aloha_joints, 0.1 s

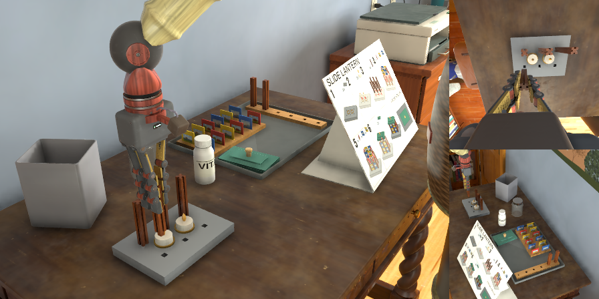R joints -29 56 22 52 0 50 51, 694 372 160, -1 -1 -100, -38 -93 1, 15. Torso joints 399. Base. Camera 350 1041 629, 27 -85 -45, -96 -28 -3
[-0.509, 0.983, 0.388, 0.900, 0.000, 0.880, 0.894, 0.11, 0.399, 0.000, 0.000, 0.000]

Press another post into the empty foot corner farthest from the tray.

[-0.509, 1.035, 0.396, 0.874, 0.004, 0.835, 0.892, 0.00, 0.399, 0.000, 0.000, 0.000]
